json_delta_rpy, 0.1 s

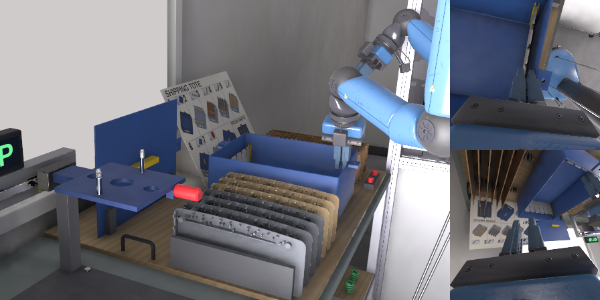R 545 -128 304, 32 57 -76, -87 50 1, 16. L 402 64 138, 14 -26 -96, -89 -46 -1, 8. Base. Camera -372 1084 549, 74 -61 -30, -63 -78 3

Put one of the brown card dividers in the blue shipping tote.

{"right": {"position": {"x": 8.0, "y": 6.5, "z": -18.6}, "rotation": {"roll": -2.1, "pitch": 3.1, "yaw": -4.2}}, "left": {"position": {"x": 0.8, "y": 2.9, "z": 19.2}, "rotation": {"roll": -0.2, "pitch": -0.5, "yaw": -1.5}, "grip": 0.17}}
